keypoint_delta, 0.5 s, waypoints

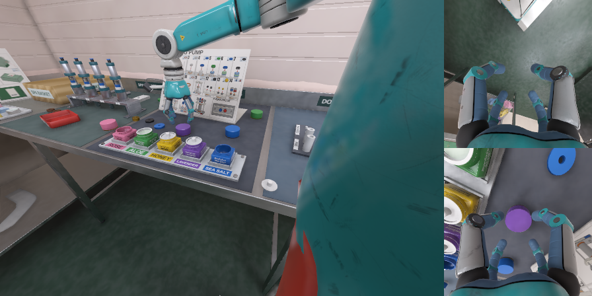R -146 211 499, 0 100 0, 59 0 81, 63, tips 0 -38 123, 38 0 123, 0 38 124, -38 0 123. L -336 138 -115, -1 100 0, 81 1 -59, 59, tips 0 36 123, 36 0 123, 0 -36 123, -36 0 123. Base. Head -54 34. Camera 275, 0 57 82, 100 0 0

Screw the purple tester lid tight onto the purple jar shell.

R500540499492500501508500500t500499500i500500500m500501500r500500500 L500500500498500502504500496t500500500i500500500m500500500r500500500 B500500500
